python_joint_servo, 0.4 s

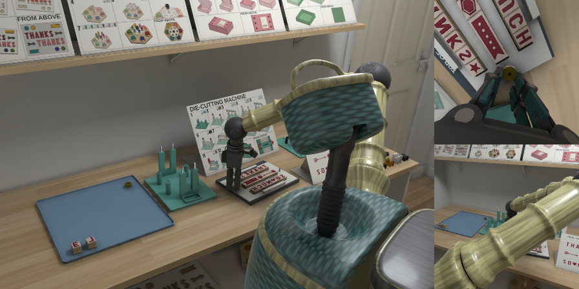R joints 150 55 15 116 -69 -61 1, 624 -432 48, 0 0 -100, -56 83 0, 25. Torso joints 528. Camera -225 672 914, 58 -68 -45, -75 -66 3
arm.servo_j([2.617, 0.964, 0.263, 2.026, -1.211, -1.067, 0.013])
arm.gripper.move(0.025)
torso.move(0.528)

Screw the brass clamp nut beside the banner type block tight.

arm.servo_j([2.606, 0.999, 0.299, 2.040, -1.242, -1.099, -0.301])
arm.gripper.move(0.041)
